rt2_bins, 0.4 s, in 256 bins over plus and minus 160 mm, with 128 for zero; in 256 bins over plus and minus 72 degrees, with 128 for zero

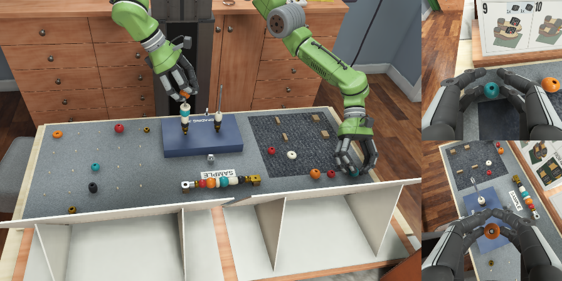R 521 -39 204, 20 54 -82, 94 -34 0, 0, tips 18 -6 146, 18 8 146, -18 20 146, -18 -20 146. L 718 426 40, 81 -14 -57, -17 -99 0, 17, tips 18 15 147, 18 -17 147, -18 -21 148, -18 21 147. Base. Camera 1249 -132 757, -69 16 -71, 16 99 6

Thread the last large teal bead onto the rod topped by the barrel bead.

0 128 128 110 128 128 128 255 128 128 128 128 128 128 128 128 128 128 128 128 128 128 128 128 128 128 250 128 123 128 128 133 128 128 128 128 128 129 128 128 128 128
